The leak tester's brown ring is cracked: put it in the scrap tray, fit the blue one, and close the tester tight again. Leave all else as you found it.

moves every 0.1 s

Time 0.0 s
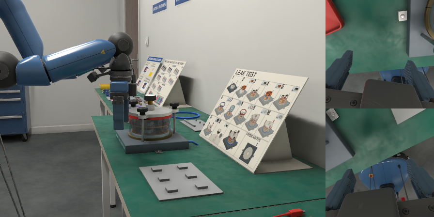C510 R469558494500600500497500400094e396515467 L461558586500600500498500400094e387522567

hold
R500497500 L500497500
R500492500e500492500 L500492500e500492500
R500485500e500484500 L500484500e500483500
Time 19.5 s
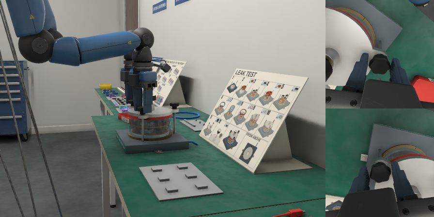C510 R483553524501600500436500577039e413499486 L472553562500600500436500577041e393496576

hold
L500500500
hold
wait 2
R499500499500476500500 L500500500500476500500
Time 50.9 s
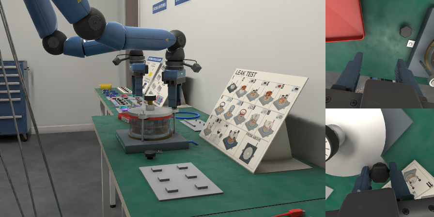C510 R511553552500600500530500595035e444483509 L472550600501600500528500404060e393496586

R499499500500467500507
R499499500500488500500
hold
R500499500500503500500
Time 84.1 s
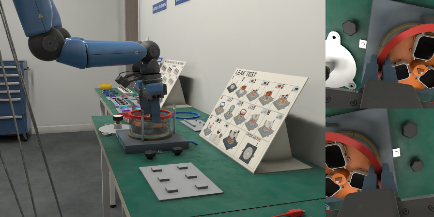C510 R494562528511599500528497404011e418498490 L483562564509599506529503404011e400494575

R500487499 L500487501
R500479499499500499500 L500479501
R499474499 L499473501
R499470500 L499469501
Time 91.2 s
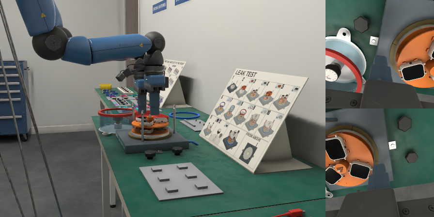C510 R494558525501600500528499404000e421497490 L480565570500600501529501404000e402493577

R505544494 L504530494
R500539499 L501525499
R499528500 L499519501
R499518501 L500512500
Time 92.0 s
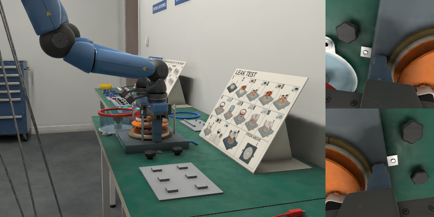C510 R495578523501600500528500404000e425496491 L482578568500600500529500404000e408490577

hold
hold
R498500503 L501499497500501500500
R497501506500500501500 L502499495
R498501506 L502499495
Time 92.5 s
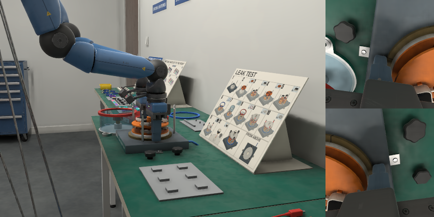C510 R494578525500600500528500404000e425496492 L482578567500600500528500404000e408489576

R499499505 L501500496
R499499505 L501500495
R499500505
L502500495
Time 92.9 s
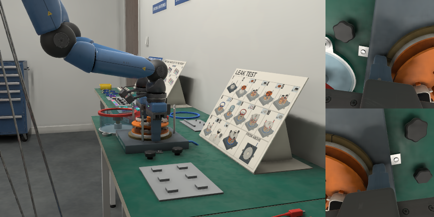C510 R494578525500600498528498404000e426496492 L482578567499600501528501404000e409489576

hold
hold
R499496505 L502496495
R499490505 L502490495
R500481505 L502482495
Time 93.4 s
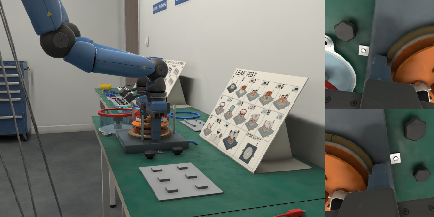C510 R494576525500600498528498404000e425496492 L482576567499600502528502404000e408490576

R499474505 L501474495
R498470505 L501469495
R499468505 L502468495
R500465505 L502465495
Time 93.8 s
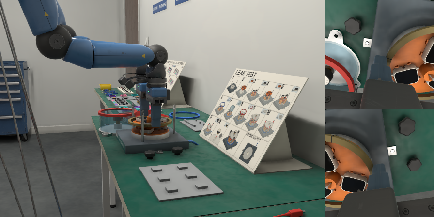C510 R494564525500600498528498404000e423497491 L482564567499600502528502404000e404492576

R500461505 L502460495
R499464505 L502463495
R498473505 L502472495
R498484505 L502483495
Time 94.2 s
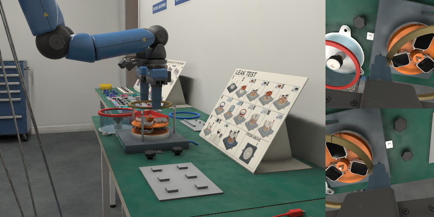C510 R494550525500600498528498404000e423497491 L482550567499600502528502404000e403492576

R499492504 L502492495
L502497495
hold
R499499505
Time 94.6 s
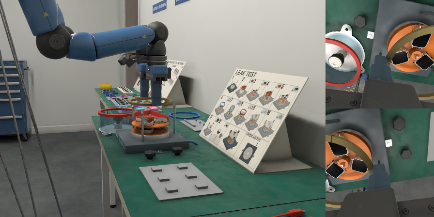C510 R494548525500600498528498404000e423497491 L482548567499600502528502404000e403492576

hold
hold
B501501502
B505504506
L502498496 B511508513
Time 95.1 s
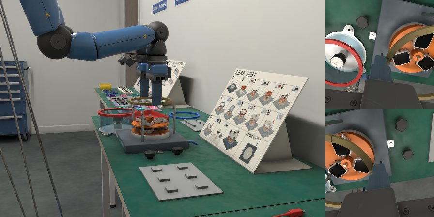C510 R495548528500600498529498404000e424497492 L482548569499600502529502404000e403492578

B516513520
B521517525
B525520530
B529523535
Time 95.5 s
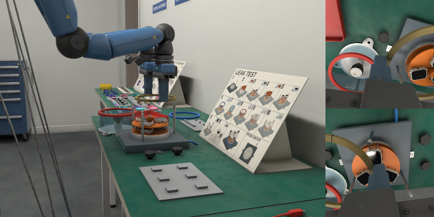C510 R501548550500600498537498407000e432497506 L485548591499600502537502407000e405492590

B531526538
B532527539
B532527540
B531526539
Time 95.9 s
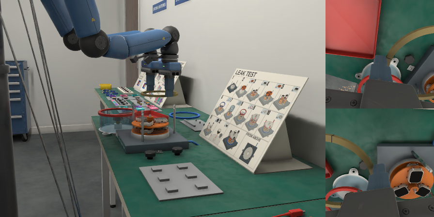C510 R506548583500600498548498412000e443497531 L485548621499600501548502412000e406492610

B530525538
B528523535
B525520531
B521516525
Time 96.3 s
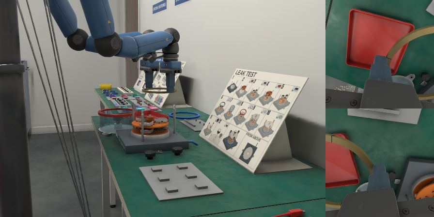C510 R508548610501600498557498418000e450497553 L483548647498600501557502418000e405492628

L502498494 B516512519
B511509513
B505504507
hold
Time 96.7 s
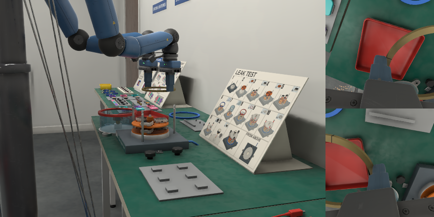C510 R507548620501600498560498420000e452497562 L481548655498600501560501420000e404492636

hold
hold
hold
hold
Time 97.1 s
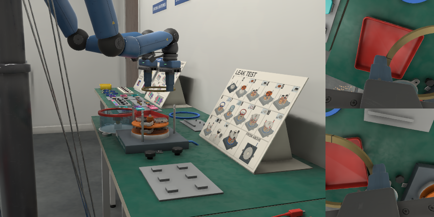C510 R507548618501600498559498420000e452497562 L481548654498600501560502420000e404492635

hold
hold
R496503506502496501500 L497503495499497498500
R494509509502492501500 L491508494499492498500
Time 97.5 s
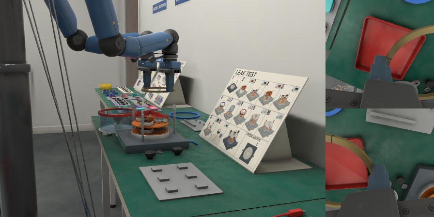C510 R507549620501600498562498422000e452497562 L479549654499600501563502422000e403493635

R492514513501488501500 L485513494499488499500
R491517516501484501500 L482517494499486499500
R490519518502483501500 L480519494499484498500
R489520519502483502500 L480519494499483498500
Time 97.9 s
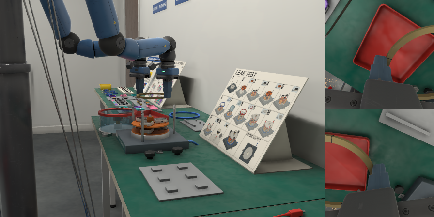C510 R504557625501600498578498438000e452496564 L470557652498600501578502438000e394496633

R488520519501482502500 L481520493499483498500
R487520518501483501500 L482519493499484498500
R486520518502483501500 L483519493499484498500
R486520518502483502500 L484518493499483498500
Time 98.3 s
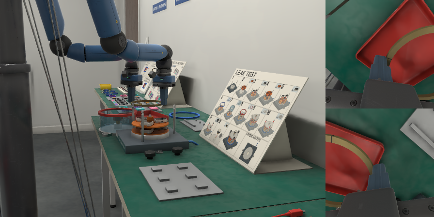C510 R500566632501600499591499459000e453495569 L460567650498600501591502459000e385499631

R486518517501484502500 L486516493499485498500
R487515514501487501500 L490513494500488498500
R489511510501491501500 L495510496500491498500
R492507507501494502500 L499505497500494498500
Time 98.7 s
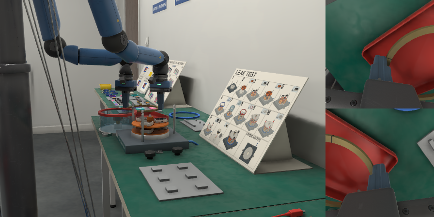C510 R497572637501600499597499475000e454493573 L454572648498600501597502475000e379500630

R494503504501496502500 L502501498
R495502502 L503500499499498498500
hold
L504499500500500498500
hold
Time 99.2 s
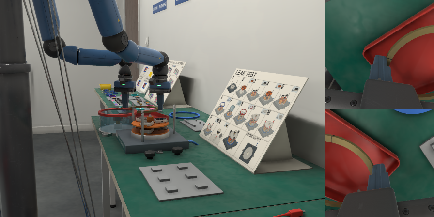C510 R497573638501600500597499477000e454493574 L454573648498600500597502477000e378500630

hold
R496510497500501501500 L505508499500502498500
R496519494500503501500 L506517498500503498500
R496523495 L506520498500503498500
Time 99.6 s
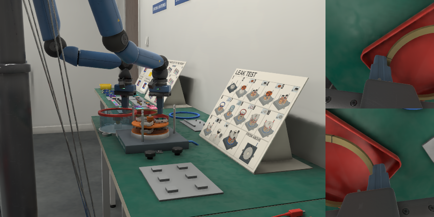C510 R497578637501600499597499475000e454493574 L454578647498600500597502475000e379500630

R496522498 L506519499
R496516500 L506515500
R496510500 L506509500
R496506500 L505504500
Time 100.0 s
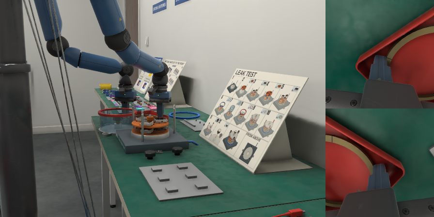C510 R497584636501600499597499474000e456492576 L454584647498600500597502474000e382499630

R496503500
R498502500 L503501501
R500501500 L501501501
R502501499 L498501502
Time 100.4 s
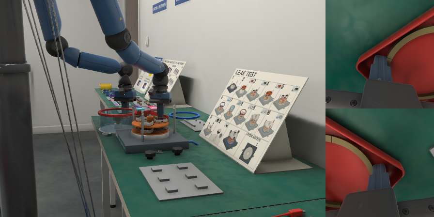C510 R497584636501600499597499475000e457491577 L454585647499600500597501474000e381499630

R503501499 L497501502
R503500500 L497500501
hold
hold
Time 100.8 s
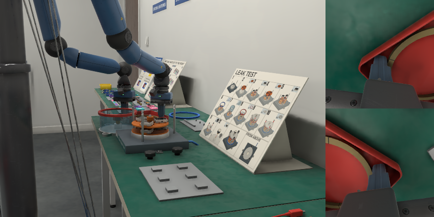C510 R498585636500600499597500475000e457491577 L453585648500600500597500474000e380500630

hold
R500490500 L500491500
R500481500 L500481500
R500472499500502500500 L500472501500501500500
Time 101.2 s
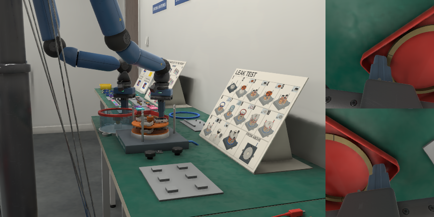C510 R498579636500600500597500474000e456492575 L453579648500600500596500474000e378500630

R500466497500504500500 L502466503500503500500
R505461499500506500500 L508462508500506501500
R511460501500507501500 L515460513500507501500
R519461505500508501500 L523461517500508500500
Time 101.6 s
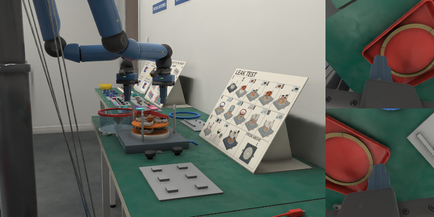C510 R501562636500600500594500465000e454494571 L458562652500600501594500465000e380500630

R525464508499508500500 L529464520500508500500
R529467510499508500500 L534468521500508501500
R531470512500507500500 L536470522500508501500
R532472512500507500500 L537472523500507500500
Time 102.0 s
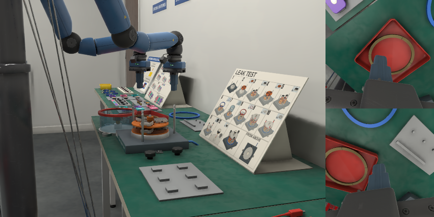C510 R514548640500600500589500455000e462489578 L473548662500600500589500454000e395496636

R532473513500507500500 L538472523500507500500
R532473513500507500500 L538473523500507500500
R533473513500507500500 L538473523500507500500
R533472513500507500500 L538473523500507500500
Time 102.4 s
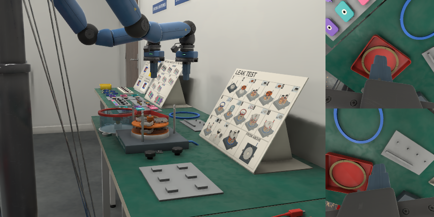C510 R529536646499600500584501445000e473479586 L490536672499600500583501445000e413486644

R531471512500508500500 L538472522500507499500
R528470511500508499500 L535470521500507499500
R525469509500507499500 L532468519500507500500
R519470507500506500500 L526469515501507500500
